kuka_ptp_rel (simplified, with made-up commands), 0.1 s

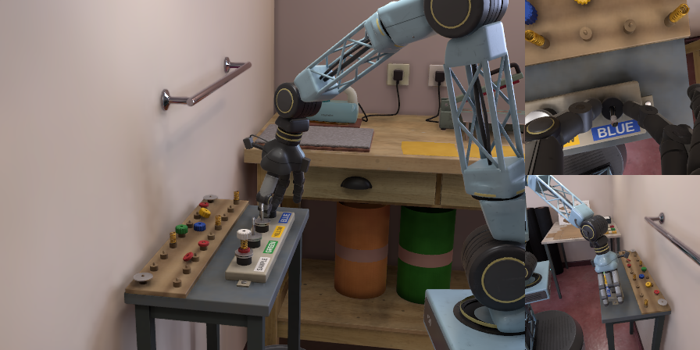R joints 7 8 -35 119 10 40 65, 504 -358 37, 22 -14 -96, -40 -91 4, 26, tips 0 -26 176, 30 103 173, 0 23 178, -30 102 172. Torso joints 274. Camera 495 1294 607, 2 -96 -28, -100 -2 0

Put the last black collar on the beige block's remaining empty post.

GRIP(11.3)
SET_thumb({thumb_x 0.0, thumb_y -1.0, thumb_z -0.3})
SET_middle({middle_x 0.0, middle_y 1.5, middle_z 0.5})
